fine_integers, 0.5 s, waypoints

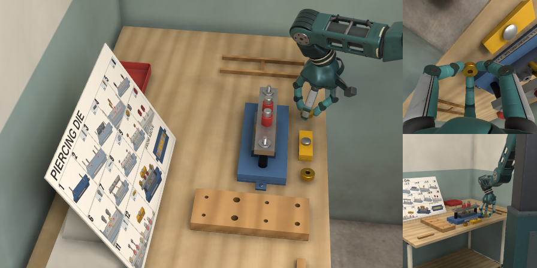R 491 29 841, 13 12 -98, 68 71 18, 26, tips 0 -21 151, 19 11 151, -18 11 151. Base. Camera -71 1180 1849, 46 -60 -66, -79 -62 0
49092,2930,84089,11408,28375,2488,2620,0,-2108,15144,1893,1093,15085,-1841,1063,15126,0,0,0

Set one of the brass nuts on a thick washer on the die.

50667,3947,90489,5163,29616,2069,1130,0,-706,14473,128,92,14121,6,23,14079,6,0,4
